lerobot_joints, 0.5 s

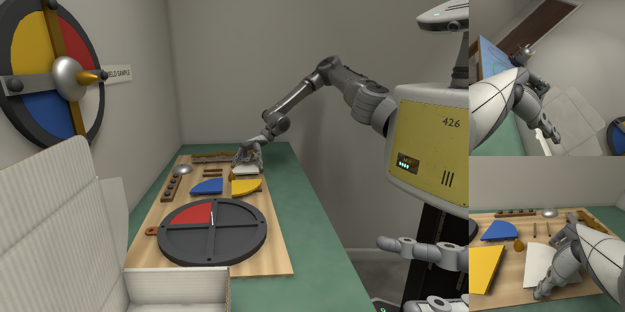R joints 90 126 -126 117 -101 8 -116, 420 -517 35, 34 45 -82, 79 -62 -2, 74, tips 9 -10 133, 17 113 134, 7 47 80, -11 43 71. L joints 5 29 26 144 -152 59 -81, 538 296 250, 81 -59 2, -58 -81 -9, 104, tips 9 10 133, 25 -112 135, 6 -113 135, -11 -113 131. Torso joints 653. Base. Camera 747 447 452, -26 -90 -34, -96 29 -4
{"right_j1.pos": 90.0, "right_j2.pos": 126.2, "right_j3.pos": -126.2, "right_j4.pos": 116.7, "right_j5.pos": -100.6, "right_j6.pos": 8.1, "right_j7.pos": -116.2, "right_grip.pos": 71, "right_thumb_x.pos": 8.7, "right_thumb_y.pos": -10.2, "right_thumb_z.pos": 132.9, "right_index_x.pos": 16.8, "right_index_y.pos": 112.6, "right_index_z.pos": 134.2, "right_middle_x.pos": 6.5, "right_middle_y.pos": 46.8, "right_middle_z.pos": 80.2, "right_ring_x.pos": -10.6, "right_ring_y.pos": 43.4, "right_ring_z.pos": 71.0, "left_j1.pos": 4.7, "left_j2.pos": 28.7, "left_j3.pos": 25.7, "left_j4.pos": 143.9, "left_j5.pos": -151.8, "left_j6.pos": 58.7, "left_j7.pos": -80.9, "left_grip.pos": 100, "left_thumb_x.pos": 8.8, "left_thumb_y.pos": 9.9, "left_thumb_z.pos": 133.1, "left_index_x.pos": 24.9, "left_index_y.pos": -112.5, "left_index_z.pos": 134.8, "left_middle_x.pos": 6.5, "left_middle_y.pos": -112.5, "left_middle_z.pos": 135.3, "left_ring_x.pos": -11.4, "left_ring_y.pos": -113.2, "left_ring_z.pos": 131.3, "t1.pos": 652.6, "forward.pos": 0.0, "left.pos": 0.0, "turn_left.pos": 0.0}

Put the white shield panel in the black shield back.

{"right_j1.pos": 90.1, "right_j2.pos": 126.3, "right_j3.pos": -126.2, "right_j4.pos": 116.7, "right_j5.pos": -100.6, "right_j6.pos": 8.2, "right_j7.pos": -116.2, "right_grip.pos": 48, "right_thumb_x.pos": 9.6, "right_thumb_y.pos": 1.6, "right_thumb_z.pos": 134.6, "right_index_x.pos": 16.1, "right_index_y.pos": 101.3, "right_index_z.pos": 136.1, "right_middle_x.pos": 6.5, "right_middle_y.pos": 46.8, "right_middle_z.pos": 78.2, "right_ring_x.pos": -10.6, "right_ring_y.pos": 43.4, "right_ring_z.pos": 70.0, "left_j1.pos": 4.8, "left_j2.pos": 28.7, "left_j3.pos": 25.7, "left_j4.pos": 143.9, "left_j5.pos": -151.8, "left_j6.pos": 58.7, "left_j7.pos": -80.9, "left_grip.pos": 100, "left_thumb_x.pos": 8.8, "left_thumb_y.pos": 9.9, "left_thumb_z.pos": 133.1, "left_index_x.pos": 24.9, "left_index_y.pos": -112.5, "left_index_z.pos": 134.8, "left_middle_x.pos": 6.5, "left_middle_y.pos": -112.5, "left_middle_z.pos": 135.3, "left_ring_x.pos": -11.4, "left_ring_y.pos": -113.2, "left_ring_z.pos": 131.3, "t1.pos": 652.6, "forward.pos": 0.0, "left.pos": 0.0, "turn_left.pos": 0.0}
